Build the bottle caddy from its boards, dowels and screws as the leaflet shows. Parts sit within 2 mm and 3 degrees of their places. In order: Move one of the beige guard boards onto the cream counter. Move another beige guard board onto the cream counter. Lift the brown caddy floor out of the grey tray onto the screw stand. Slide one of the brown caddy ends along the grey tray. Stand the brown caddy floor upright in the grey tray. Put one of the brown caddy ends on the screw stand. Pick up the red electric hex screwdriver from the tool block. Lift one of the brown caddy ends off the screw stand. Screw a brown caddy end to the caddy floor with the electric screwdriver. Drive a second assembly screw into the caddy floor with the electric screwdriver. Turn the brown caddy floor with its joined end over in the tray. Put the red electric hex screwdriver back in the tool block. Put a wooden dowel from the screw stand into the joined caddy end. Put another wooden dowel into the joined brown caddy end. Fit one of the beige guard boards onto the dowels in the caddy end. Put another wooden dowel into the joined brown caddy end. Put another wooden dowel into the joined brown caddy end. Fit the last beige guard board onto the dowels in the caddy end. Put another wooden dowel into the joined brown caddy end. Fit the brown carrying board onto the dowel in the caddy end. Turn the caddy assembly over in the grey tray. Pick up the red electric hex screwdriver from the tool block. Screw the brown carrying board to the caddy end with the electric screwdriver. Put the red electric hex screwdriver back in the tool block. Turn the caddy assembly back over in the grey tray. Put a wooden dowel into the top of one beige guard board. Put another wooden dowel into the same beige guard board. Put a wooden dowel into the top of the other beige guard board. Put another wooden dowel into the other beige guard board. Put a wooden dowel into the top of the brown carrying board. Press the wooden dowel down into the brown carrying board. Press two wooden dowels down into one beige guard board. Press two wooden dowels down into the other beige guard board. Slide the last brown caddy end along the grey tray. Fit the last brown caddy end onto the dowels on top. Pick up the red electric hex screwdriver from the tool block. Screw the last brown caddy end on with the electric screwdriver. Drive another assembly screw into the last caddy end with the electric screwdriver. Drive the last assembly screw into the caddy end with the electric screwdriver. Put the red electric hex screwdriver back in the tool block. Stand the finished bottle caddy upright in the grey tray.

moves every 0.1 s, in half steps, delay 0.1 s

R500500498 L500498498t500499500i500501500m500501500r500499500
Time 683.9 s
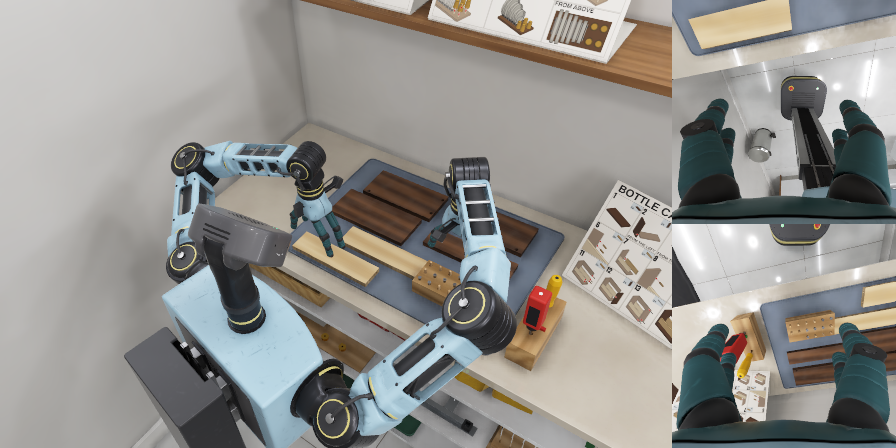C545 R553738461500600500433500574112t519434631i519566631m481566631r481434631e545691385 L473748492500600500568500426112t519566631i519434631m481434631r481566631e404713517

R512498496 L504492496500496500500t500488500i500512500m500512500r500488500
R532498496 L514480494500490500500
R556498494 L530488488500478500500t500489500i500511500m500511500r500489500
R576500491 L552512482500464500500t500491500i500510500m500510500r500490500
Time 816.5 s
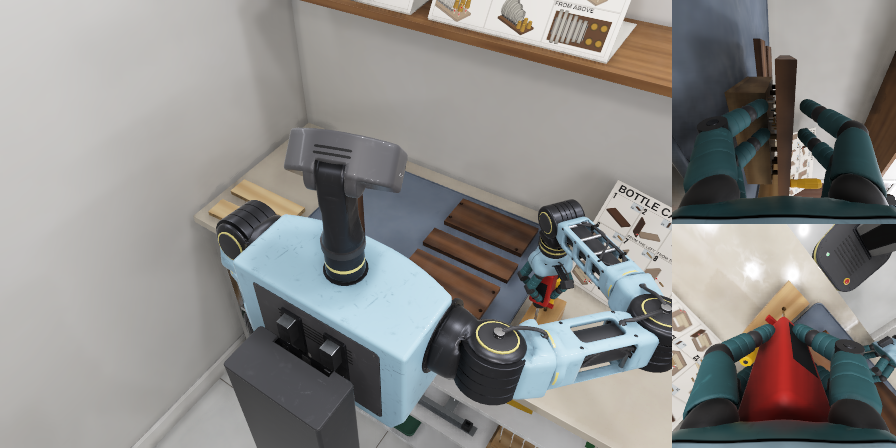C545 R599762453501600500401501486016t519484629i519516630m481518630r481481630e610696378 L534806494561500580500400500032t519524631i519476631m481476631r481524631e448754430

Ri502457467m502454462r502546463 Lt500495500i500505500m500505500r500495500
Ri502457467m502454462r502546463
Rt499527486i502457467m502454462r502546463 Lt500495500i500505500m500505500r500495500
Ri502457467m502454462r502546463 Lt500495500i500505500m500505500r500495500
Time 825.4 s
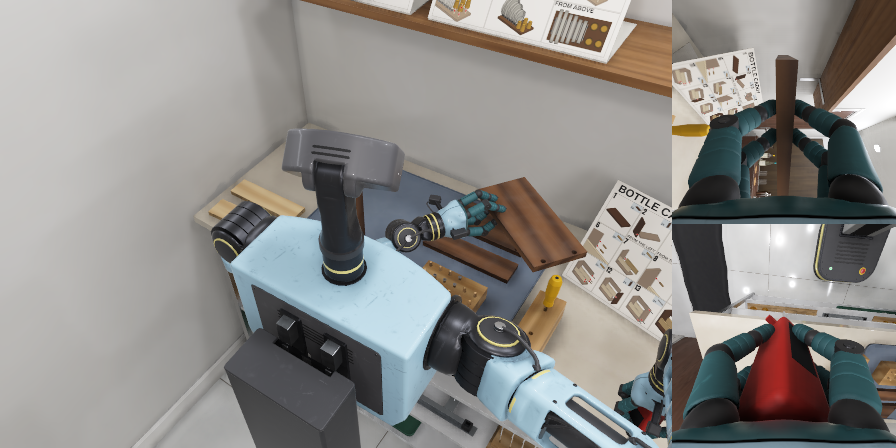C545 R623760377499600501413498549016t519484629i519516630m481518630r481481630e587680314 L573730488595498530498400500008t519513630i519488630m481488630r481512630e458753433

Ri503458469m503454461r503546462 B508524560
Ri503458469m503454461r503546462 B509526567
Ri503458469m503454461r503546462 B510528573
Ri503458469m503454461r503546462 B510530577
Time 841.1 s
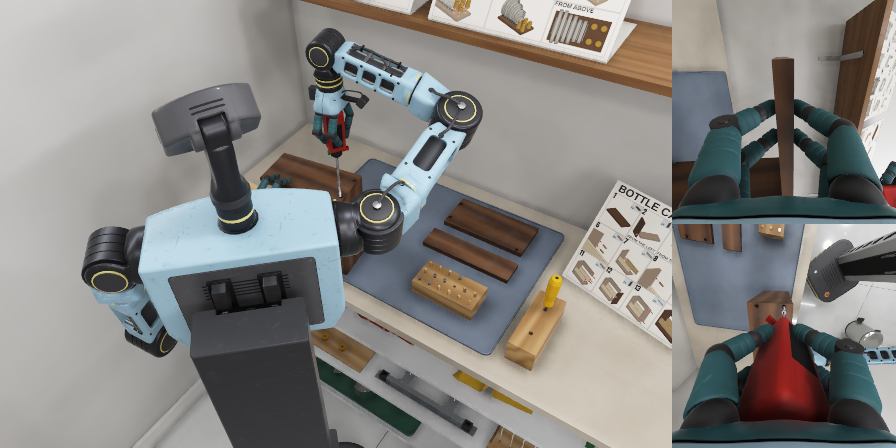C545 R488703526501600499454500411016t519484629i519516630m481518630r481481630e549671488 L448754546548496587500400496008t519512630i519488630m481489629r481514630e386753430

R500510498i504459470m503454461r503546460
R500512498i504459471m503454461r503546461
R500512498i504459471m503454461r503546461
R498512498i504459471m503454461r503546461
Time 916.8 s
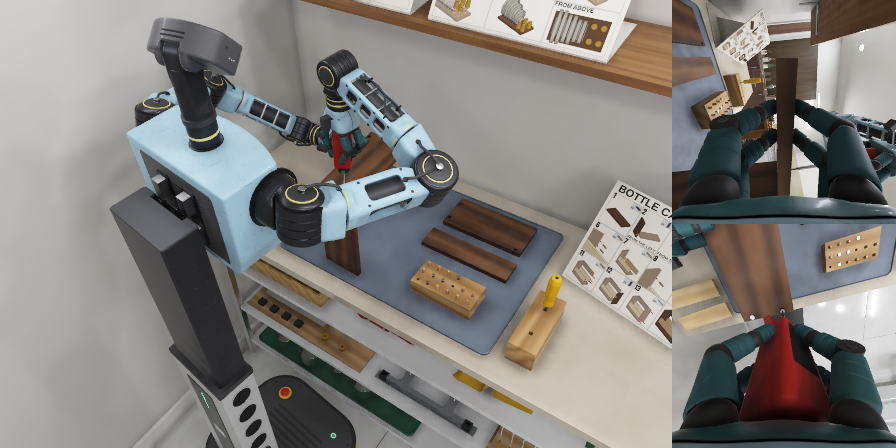C545 R491713523498600499563501422015t519484628i519516629m481518630r481482629e535692469 L502748571581493442489401496008t519513630i519488630m481488630r481512630e400704587

Ri501457465m501455465r501545464
Ri501457465m501455465r501545464
Ri501457465m501455465r501545464
Ri501457465m501455465r501545464
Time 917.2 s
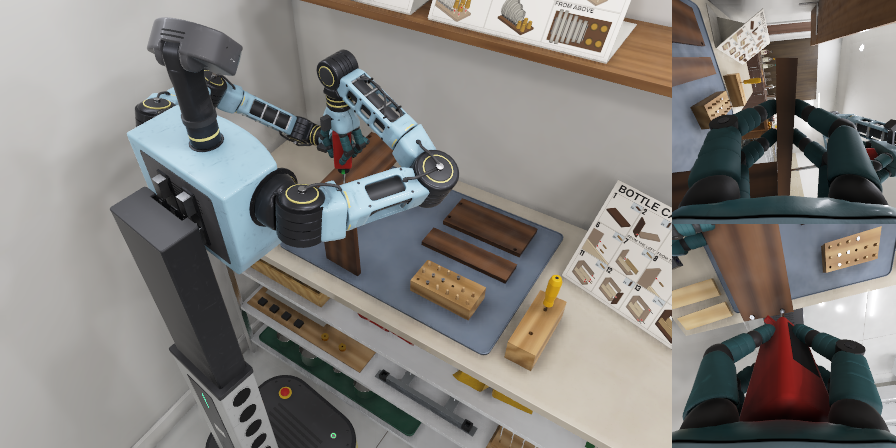C545 R491713523498600500564501423016t519484628i519516629m481518630r481482629e535692469 L502748571581493442489401496008t519513630i519488630m481488630r481512630e400704587

Ri501457465m501455465r501545464
Ri501457465m501455465r501545464
Ri501457465m501455465r501545464
R500504498i501457465m501455465r501545464 L498500498
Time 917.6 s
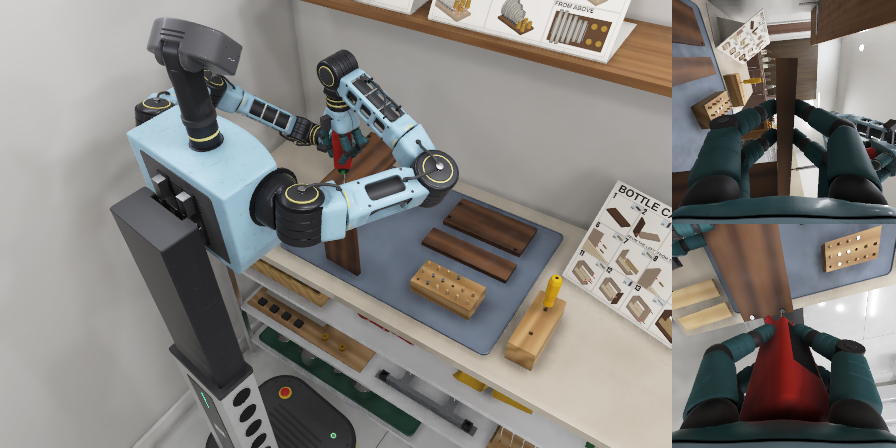C545 R491713523498600499563501422015t519484628i519516629m481518630r481482629e535692469 L502748571581493442489401496008t519513630i519488630m481488630r481512630e400704587

Ri501457465m501455465r501545464 L498506498494498502500
R498506498i501457465m501455465r501545464 L500512498492498506500
Ri501457465m501455465r501545464e502494498 L500514498490498508500
Ri501457465m501455465r501545464 L500516500490498508500
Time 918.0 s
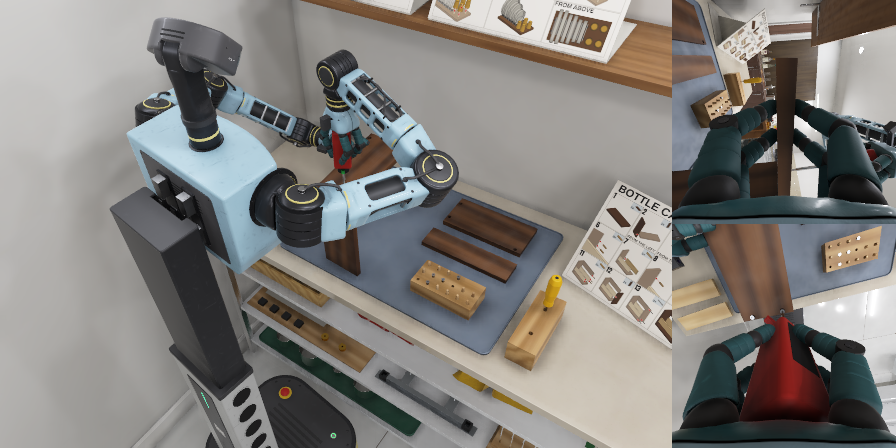C545 R491713523498600500563501423016t519484628i519516629m481518630r481482629e535692470 L502750571581493442491400499008t519513630i519488630m481488630r481512630e400704586

R500506498498506496500i501457465m501455465r501545464 L500518500490498508500
L500516500490498506500
hold
hold
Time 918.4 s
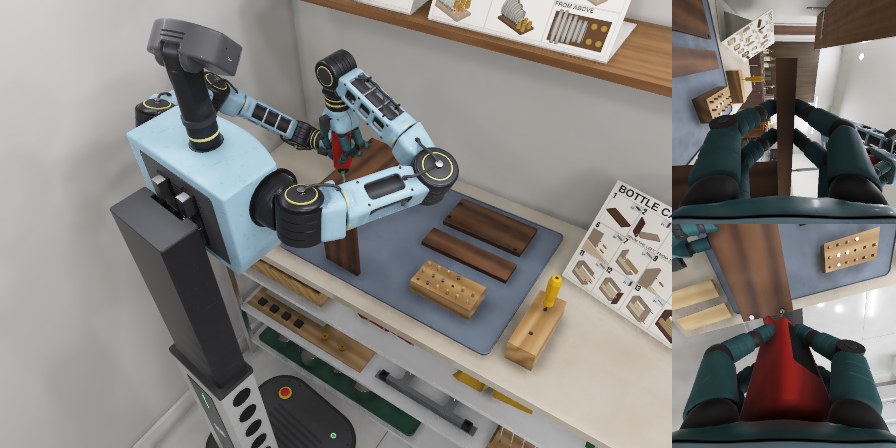C545 R491713523499600499563500422015t519484628i519516629m481518630r481482629e535690470 L502753571581494442495400504008t519513630i519488630m481488630r481513630e402706586

hold
hold
R500508496
R500510498
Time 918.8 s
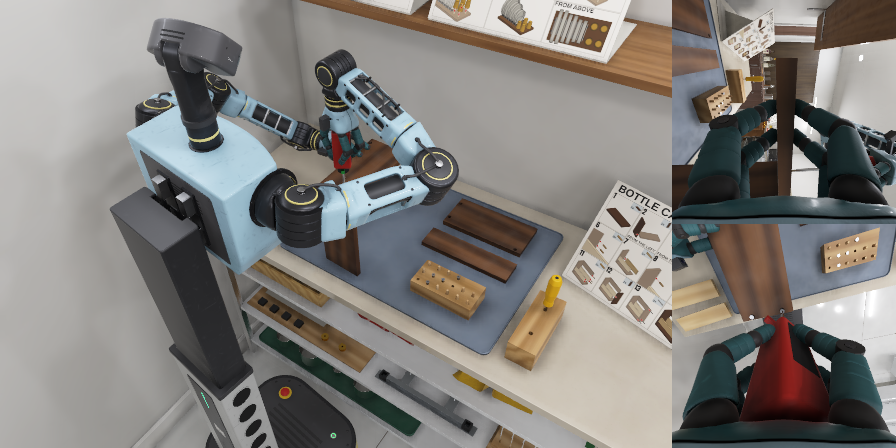C545 R491713523499600499563500423016t519484628i519516629m481519630r481482629e535690470 L502753571582494442495400504008t519513630i519488630m481488630r481513630e402706586

R500512498
hold
R502514496
hold
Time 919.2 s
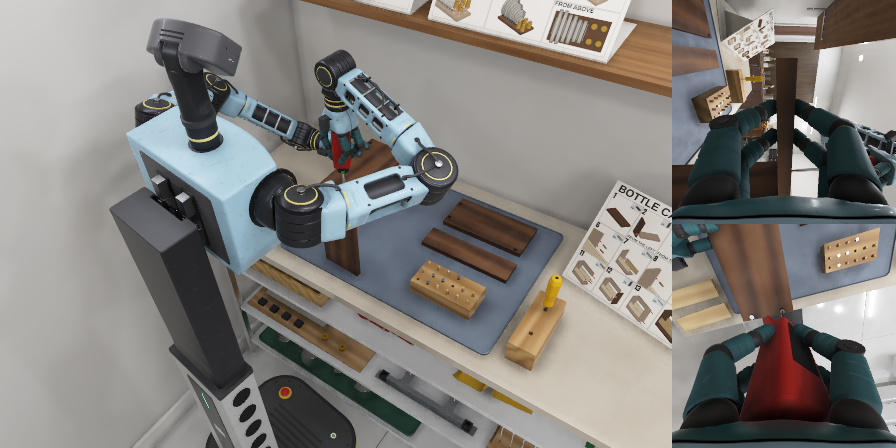C545 R491714523500600499563500423015t519484628i519516629m481518630r481482629e535690470 L502753571582494442495400504008t519513630i519488630m481488630r481512630e402706586

R502512498t500529482i500457466r500544466
hold
R500512498
R500512498
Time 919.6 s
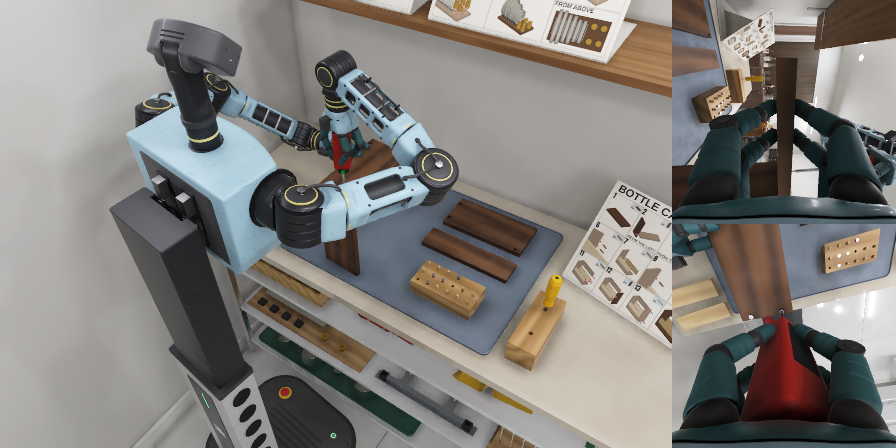C545 R491714523499600499564500423015t520485628i519516629m481519630r481482629e535690470 L503753571581494442495400504008t519513630i519488630m481488630r481513630e402707585

R500512498 L496498500498498500500
R500512498
R500512498
Lt499469481i500543464m500544462r500457465
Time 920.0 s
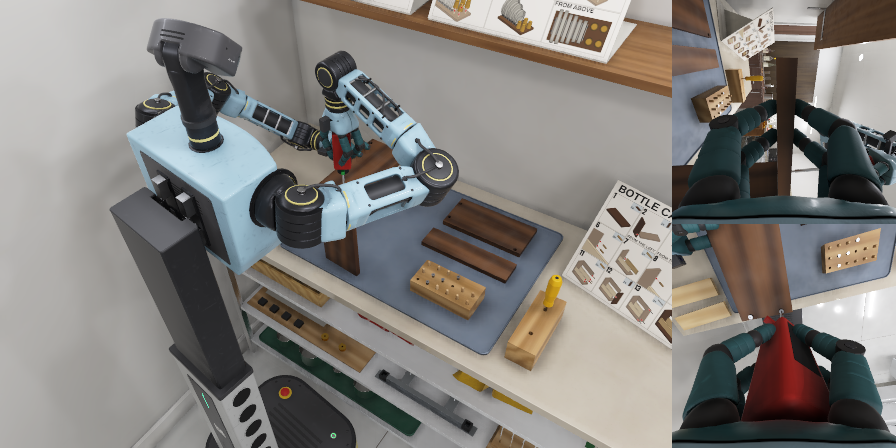C545 R491714523499600499564500423015t520485628i519516629m481519630r481482629e535691470 L503753571581494442495400504008t519513630i519488630m481488630r481512630e402707585

R502512498
hold
R502514498
hold
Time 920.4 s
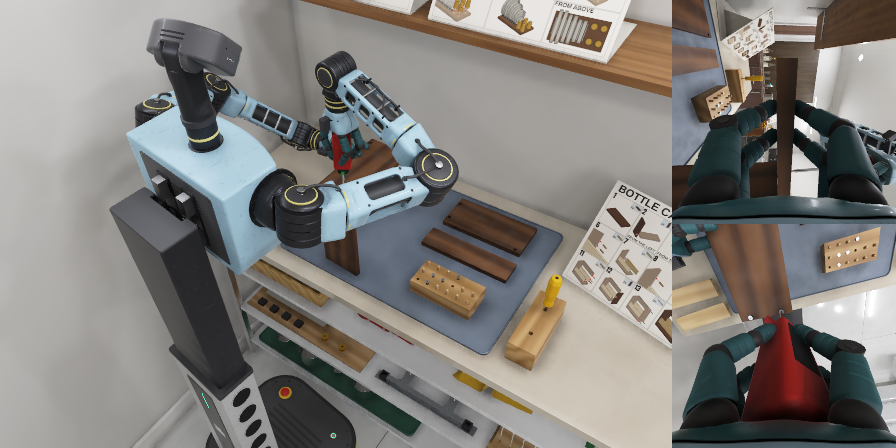C545 R491714523499600499564500423015t520485628i519516629m481519630r481483629e535691470 L502753571581494442495400505008t518513630i519488630m481488630r481512630e402706586

hold
R500512498
hold
hold
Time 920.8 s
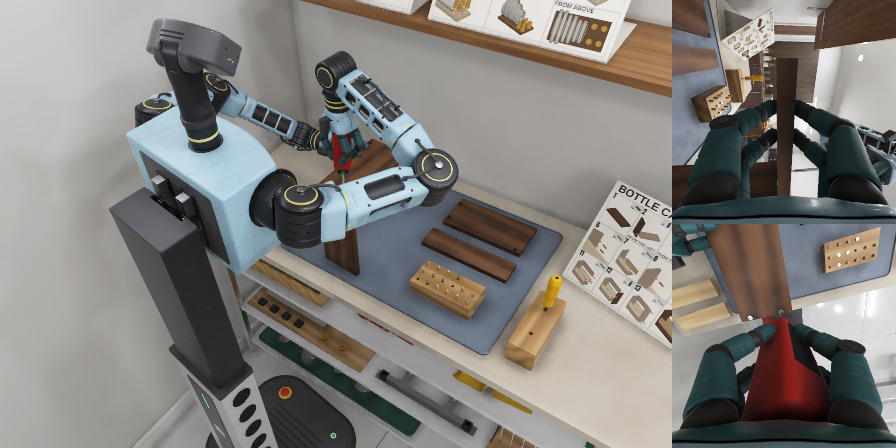C545 R491714523499600499564500423015t520485628i519516629m481519630r481483629e535691470 L502753571581494442495400505008t518513630i519488630m481488630r481512630e402707585

R502514498
hold
L500498498
hold
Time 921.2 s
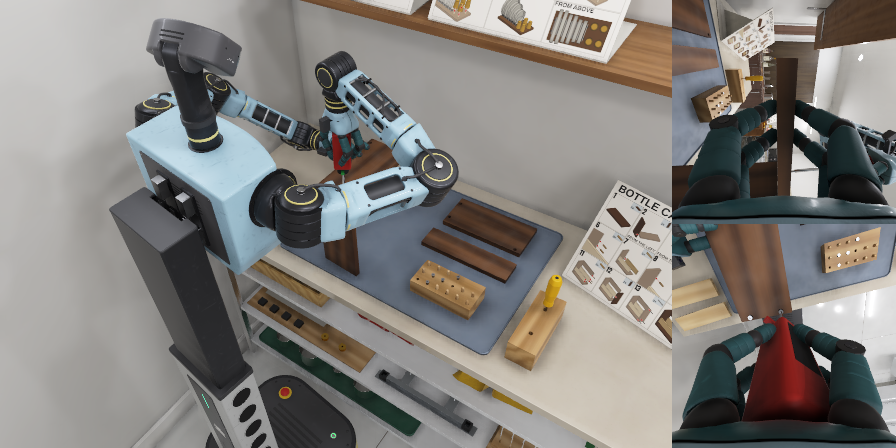C545 R491714523499600499564500423015t520485627i519516629m481518630r481483629e535691469 L502753571581494442495400505008t518513630i519488630m481488630r481512630e402707586

hold
hold
hold
hold
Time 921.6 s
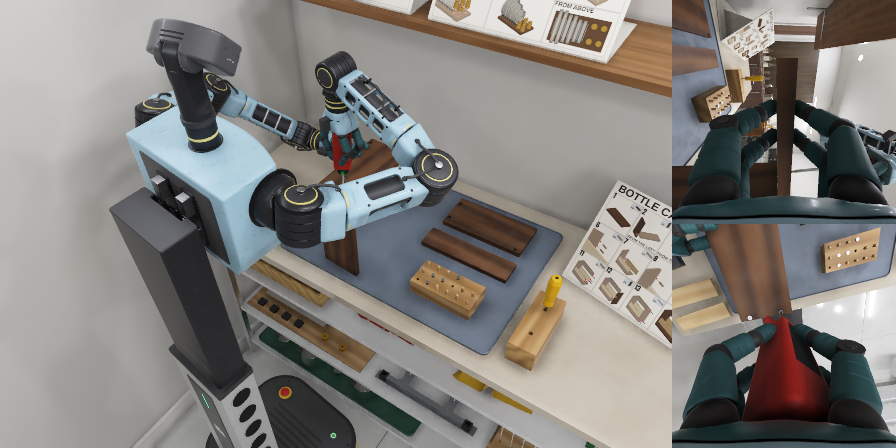C545 R491714523499600499564500423015t520485627i519516629m481518630r481483629e535691469 L502753571581494442495400505008t518513630i519488630m481488630r481512630e402707585

hold
Re498518502
hold
hold
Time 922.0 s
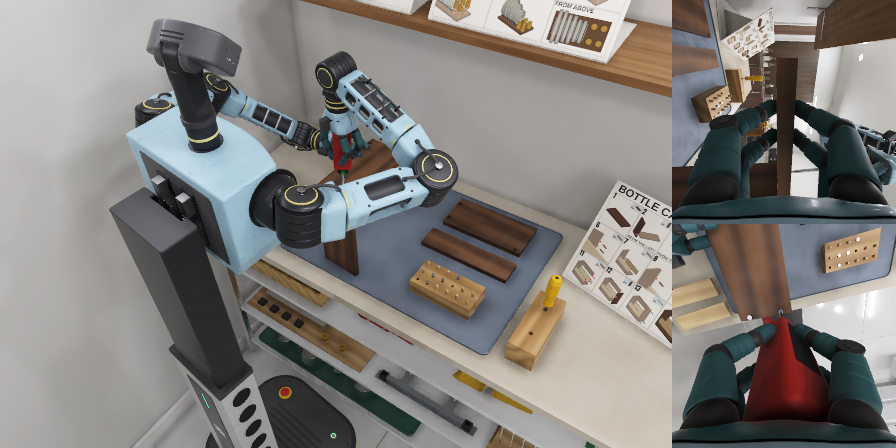C545 R491714523499600499564500423015t520485628i519516629m481519630r481483629e535691470 L503753571581494442495400505008t518513631i519488630m481488630r481512630e402707586

hold
hold
hold
hold
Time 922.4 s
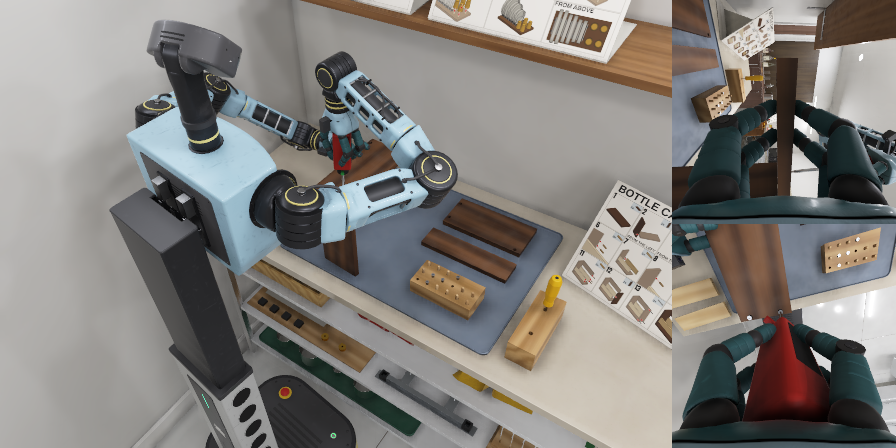C545 R491715523499600499564500423015t520485627i519516629m481518630r481483629e535692470 L502753571581494442495400505008t518513631i519488630m481488630r481512630e402707586

hold
R500514498
hold
hold
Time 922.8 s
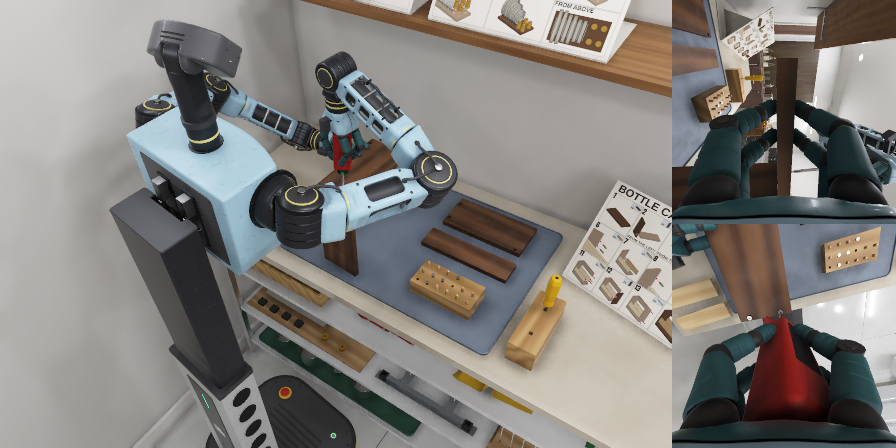C545 R491715523499600499564500423015t520485627i519516629m481518630r481483629e535692470 L502753571581494442495400505008t518513631i519488630m481488630r481512630e402707586

hold
hold
R502512498
hold
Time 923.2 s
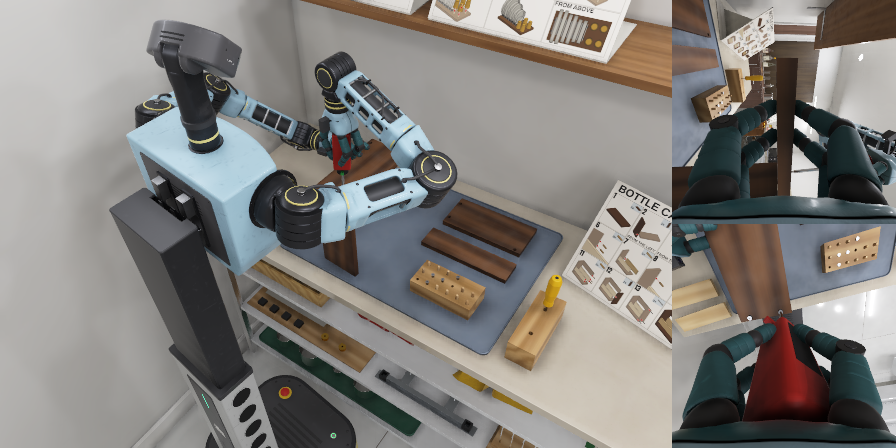C545 R491715523499600499563500423015t520485627i519516629m481519630r481483629e535692470 L502753571581494442495400505008t518513631i519488630m481488630r481512630e402707586

R502514498
hold
hold
R502514498
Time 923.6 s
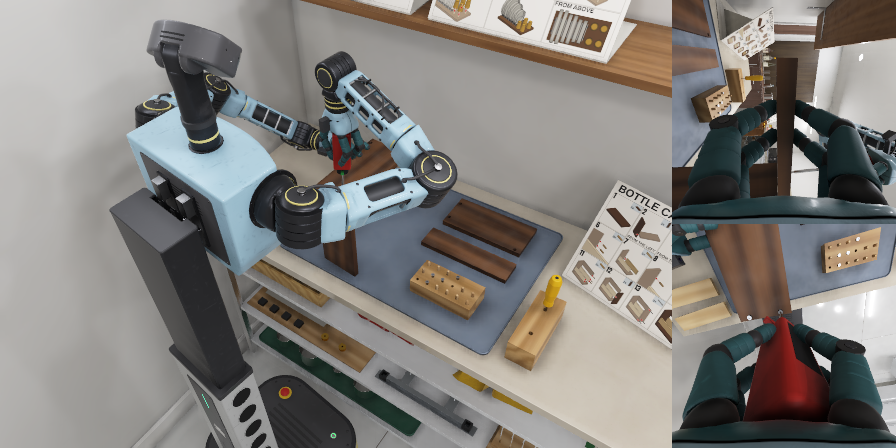C545 R491715523499600499564500423015t520485627i519516629m481518630r481483629e535692470 L502753571581494442495400505008t518513631i519488630m481488630r481512630e402707586

hold
hold
hold
Lt501469481i499542465m499543463r499458466
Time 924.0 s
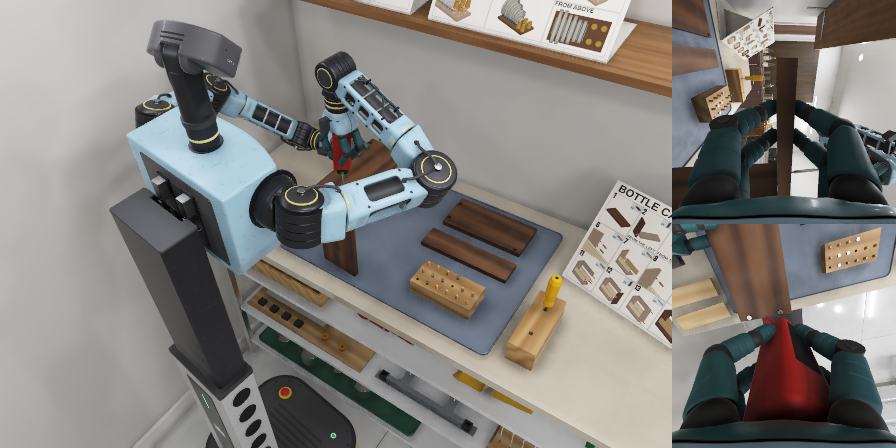C545 R491715523499600499564500423015t520485627i519516629m481519630r481483629e535692470 L502753571581494442495400505008t518513631i519488630m481488630r481512630e402707586

hold
hold
hold
hold
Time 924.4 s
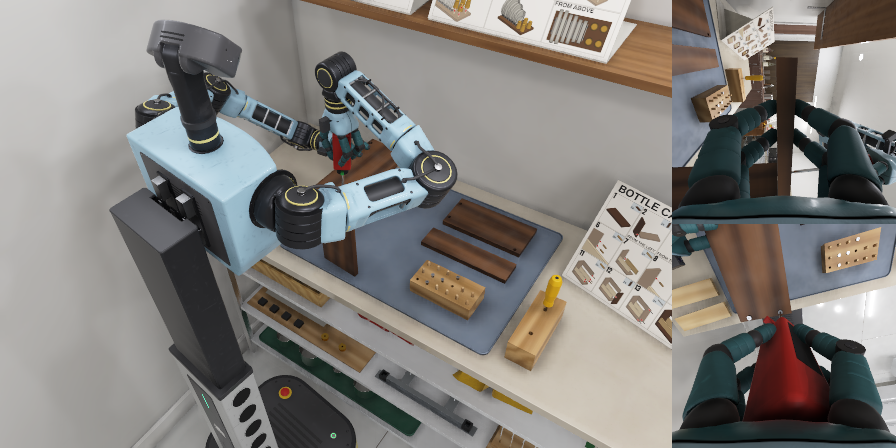C545 R491715523499600499564500423015t520485627i519516629m481519630r481483629e535693470 L502753571581494442495400505008t519513631i519488630m481488630r481512630e402707586

hold
hold
hold
hold
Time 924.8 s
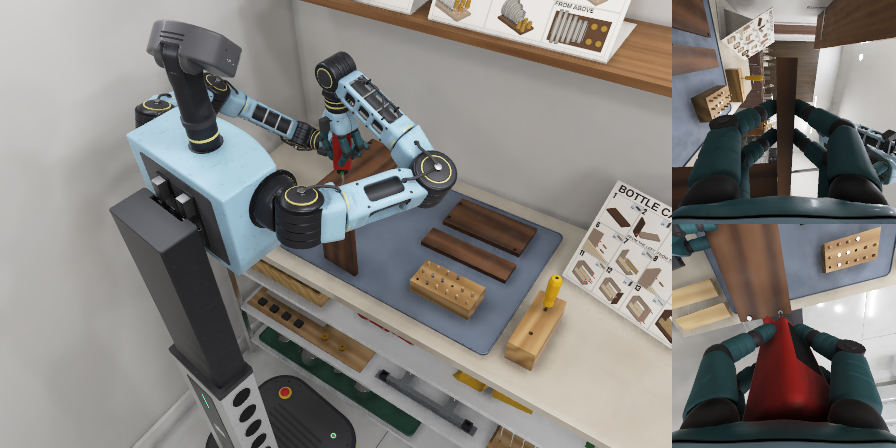C545 R491715523499600499563500423015t520485627i519516629m481519630r481483629e535693470 L502753571581494442495400504008t519513631i519488630m481488630r481512630e402707586

hold
hold
hold
hold
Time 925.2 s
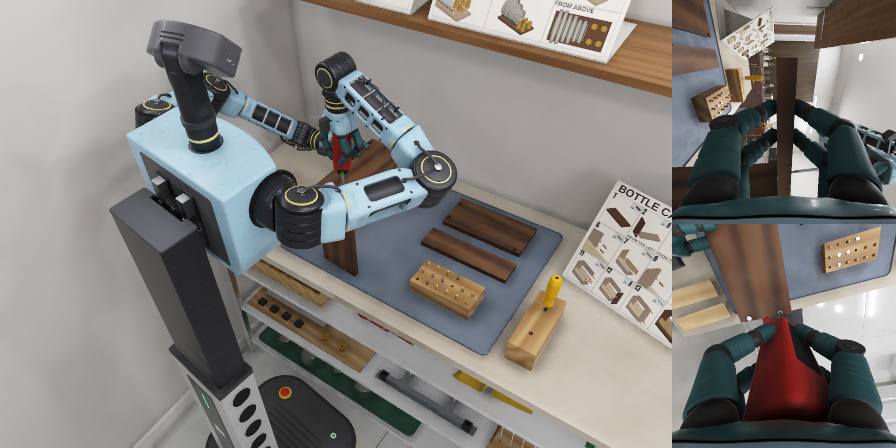C545 R491715523499600499563500423015t520485627i519516629m481518630r481483629e535693470 L502753571581494442495400504008t519513631i519488630m481488630r481512630e402707586

R502514496
hold
hold
hold
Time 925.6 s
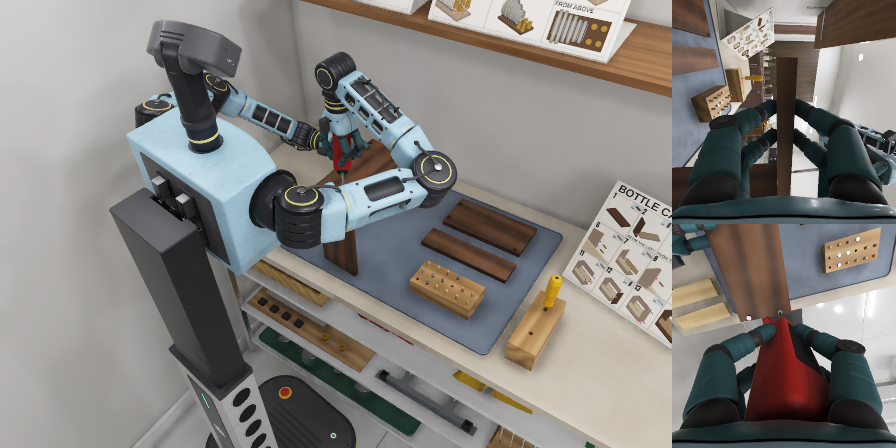C545 R491715523499600499564500423015t520485627i519516629m481519630r481483629e535693470 L502753571581494442495400504008t519513631i519488630m481488630r481512630e402707586

hold
hold
hold
hold
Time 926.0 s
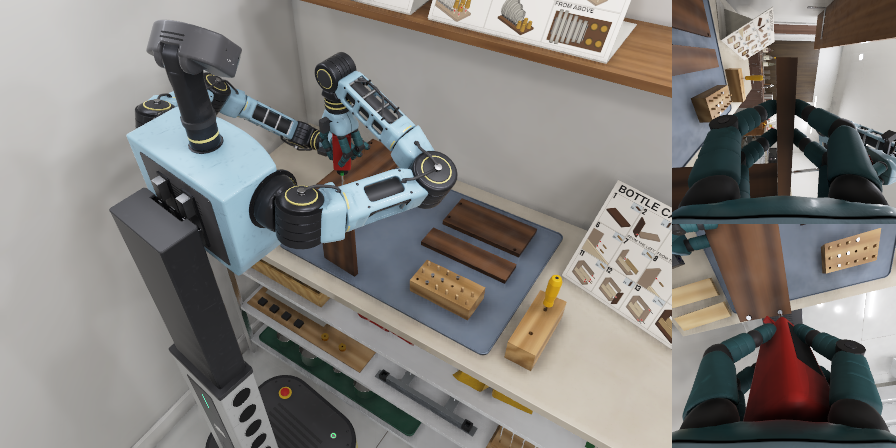C545 R491715523499600499564500423015t520485627i519517629m481518630r481483629e535693470 L502753571581494442495400504008t519513631i519488630m481488630r481512630e402707586

hold
hold
R502514498
hold
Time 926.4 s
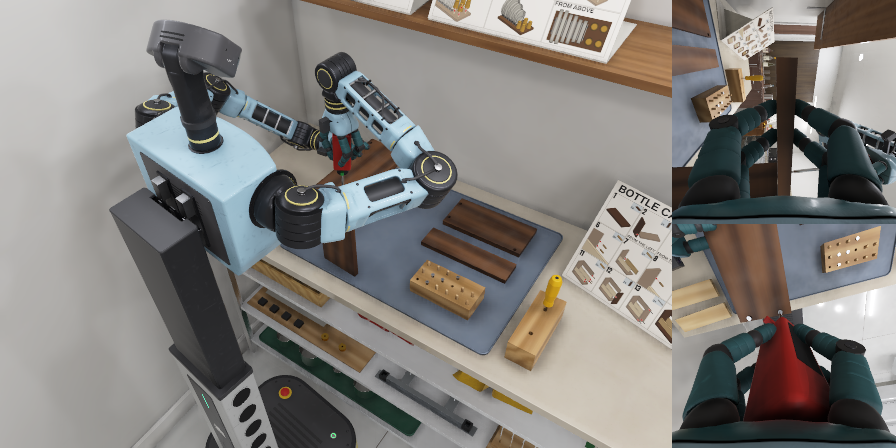C545 R491715523499600499563500422015t520485627i519516629m481518630r481483629e535693470 L502753571581494442495400504008t519513631i519488630m481488630r481512630e402707586

Rt498528484r500544467
hold
hold
hold
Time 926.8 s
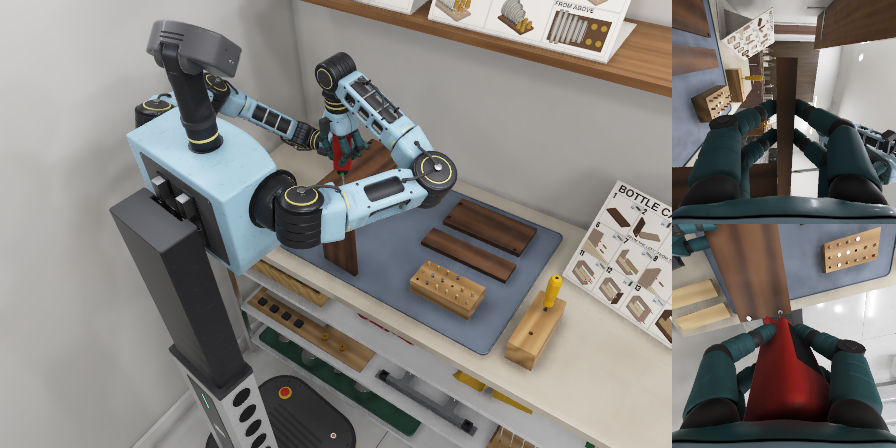C545 R491715523499600499563500423015t520485627i519517629m481519630r481483629e535693470 L502753571581494442495400504008t519513631i519488630m481488630r481512630e402707586

hold
hold
hold
hold
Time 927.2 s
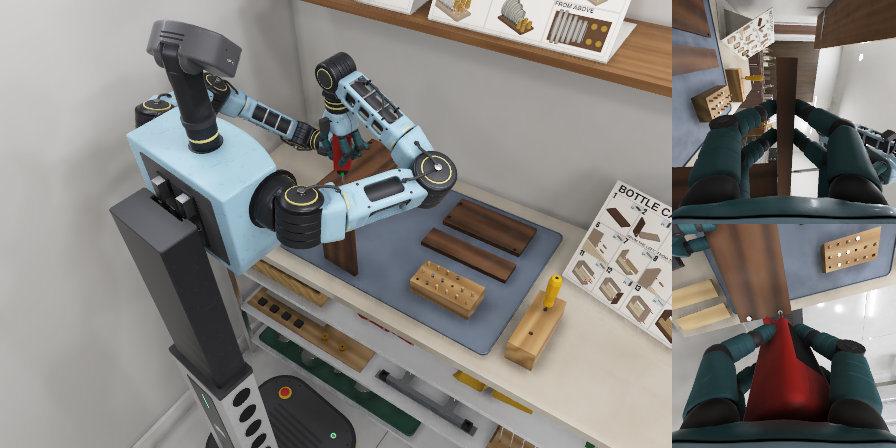C545 R491715523499600499563500422015t520485627i519517629m481519630r481483629e535693470 L502753571581494442495400505008t519513631i519488630m481488630r481512630e402707586

hold
hold
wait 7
Lt500469480
hold
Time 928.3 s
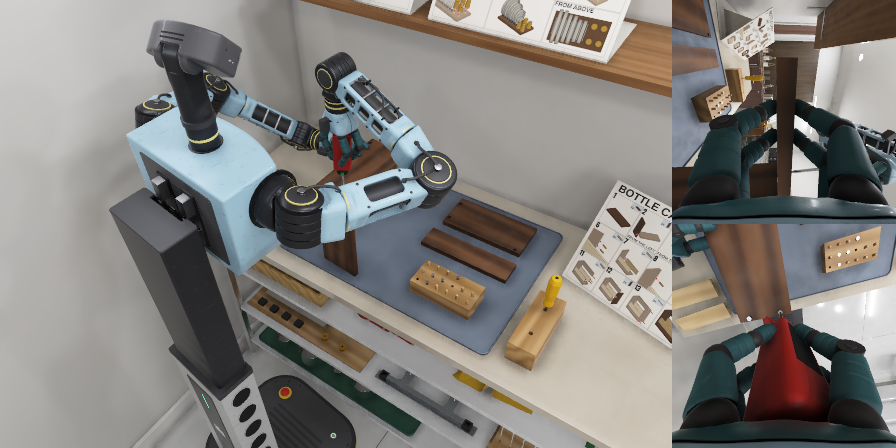C545 R491715523499600499563500422015t520485627i519517629m481519630r481483629e535693470 L502753571581494442495400505008t519513631i519488630m481488630r481512630e402707586

hold
hold
Li500543464r500457465
hold
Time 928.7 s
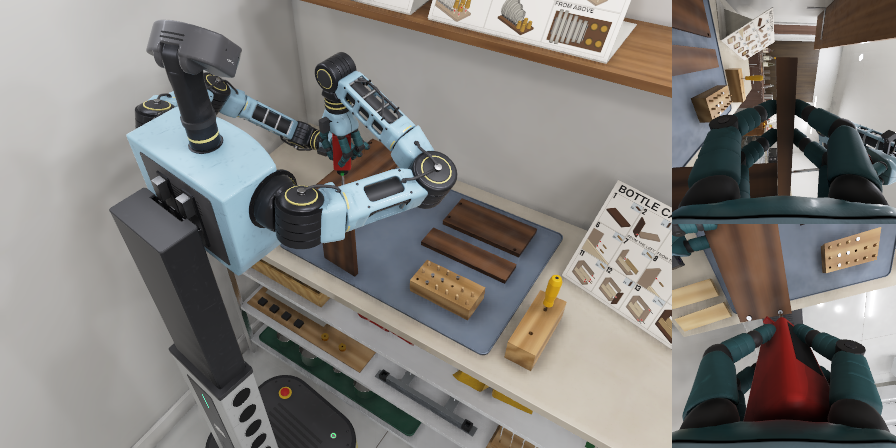C545 R491715523499600499564500423015t519485628i519516629m481519630r481483629e535693470 L502753571581494442495400504008t519513630i519488630m481488630r481512630e402707586

hold
hold
hold
hold
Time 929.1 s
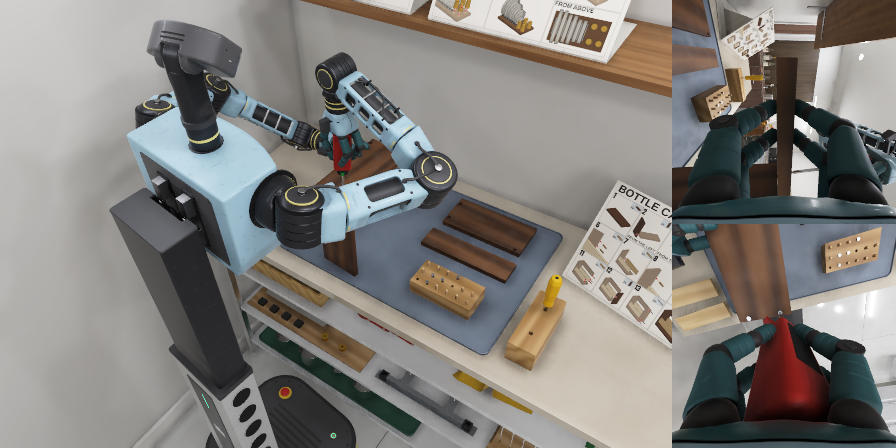C545 R491715523499600499564500423015t519485628i519516629m481519630r481483629e535693470 L502753571581494442495400505008t519513630i519488630m481488630r481512630e402707586

hold
hold
hold
hold
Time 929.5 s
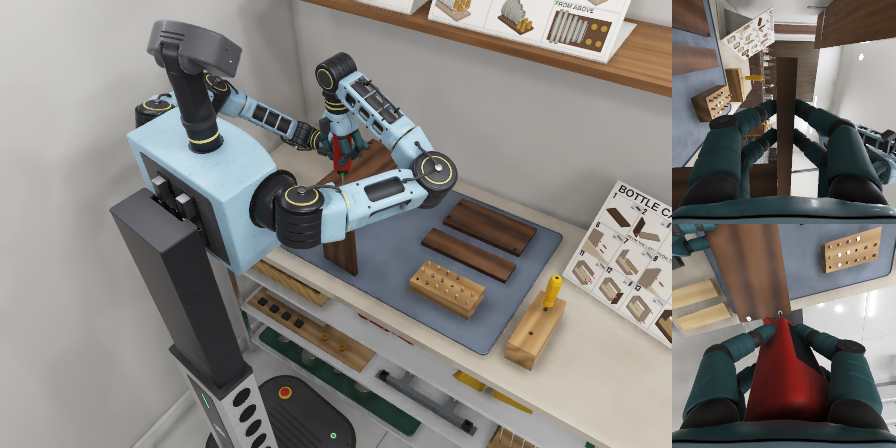C545 R491715523499600499563500423015t520485628i519517629m481519630r481483629e535693470 L502753571581494442495400505008t519513630i519488630m481488630r481512630e402707586

R502514496
R502516496
hold
R502518498
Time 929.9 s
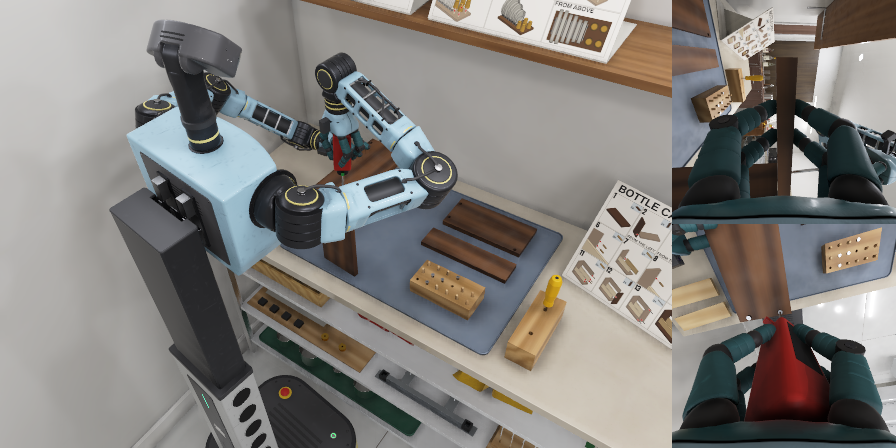C545 R491715523499600499564500423015t519485628i519516629m481519630r481483629e535693470 L502753571581494442495400505008t519513630i519488630m481488630r481512630e402707586

hold
hold
hold
hold
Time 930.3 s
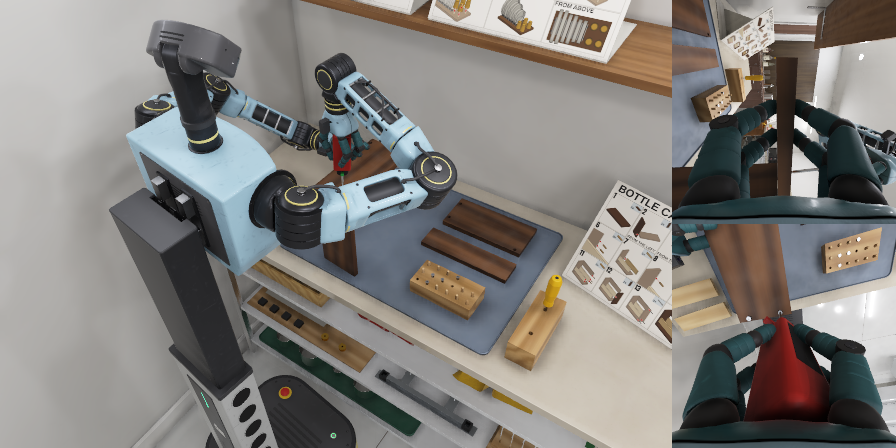C545 R491715523499600499564500423015t519485628i519516629m481519630r481483629e535693470 L502753571581494442495400504008t519513630i519488630m481488630r481512630e402707586

hold
hold
R502518496
hold
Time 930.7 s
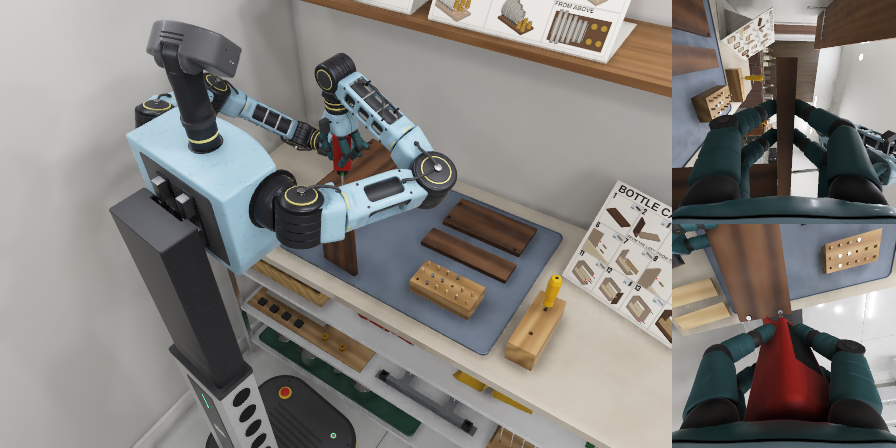C545 R491715523499600499564500423015t519485628i519516629m481519630r481483629e535693470 L502753571581494442495400505008t519513630i519488630m481488630r481512630e402707586

hold
hold
hold
hold
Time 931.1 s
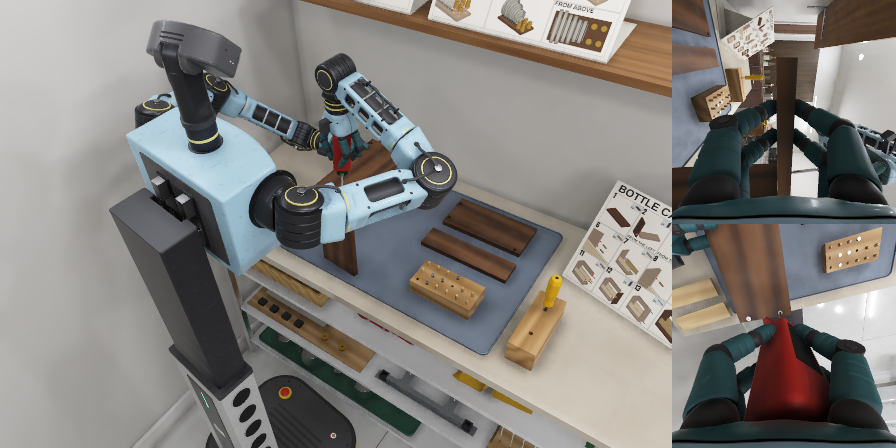C545 R491715523499600499564500423015t519485628i519516629m481519630r481483629e535693470 L502753571581494442495400505008t519513630i519488630m481488630r481512630e402707586

hold
hold
hold
hold
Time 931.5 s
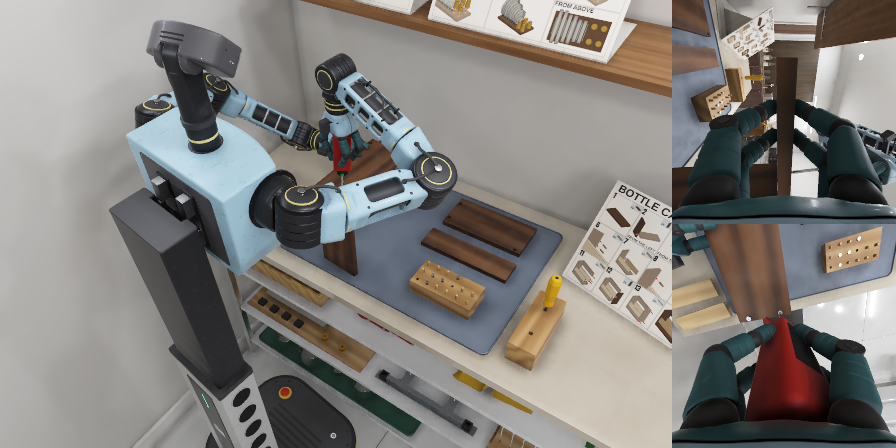C545 R491716523499600499564500423015t520485628i519516629m481519630r481483629e535693470 L502753571581494442495400505008t519513630i519488630m481488630r481512630e402707586

hold
hold
hold
hold
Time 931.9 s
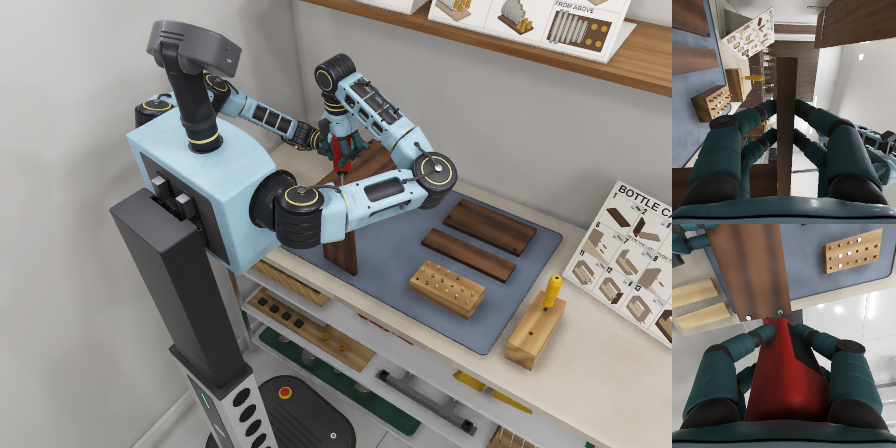C545 R491716523499600499564500424015t519485628i519516629m481519630r481483629e535693470 L502753571581494442495400505008t519513630i519488630m481488630r481512630e402707586

hold
hold
hold
hold
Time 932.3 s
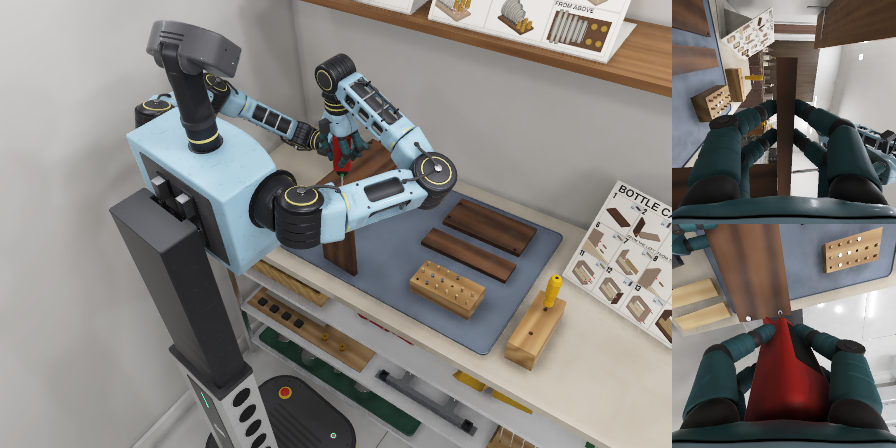C545 R491716523499600499564500423015t520485628i519516629m481519630r481483629e535693470 L502753571581494442495400505008t519513630i519488630m481488630r481512630e402707586

hold
hold
hold
hold
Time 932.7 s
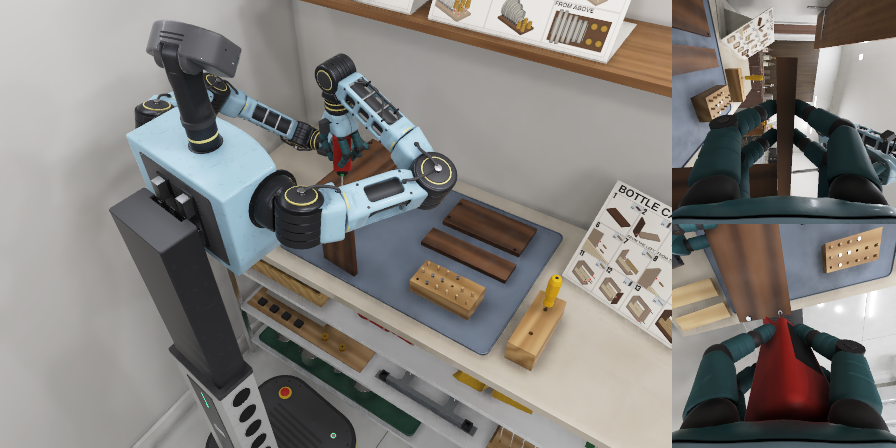C545 R491716523499600499564500423016t520485628i519516629m481519630r481483629e535693470 L502753571581493442495400505008t519513630i519488630m481488630r481512630e402707586

hold
hold
hold
Lt500468479r500457466
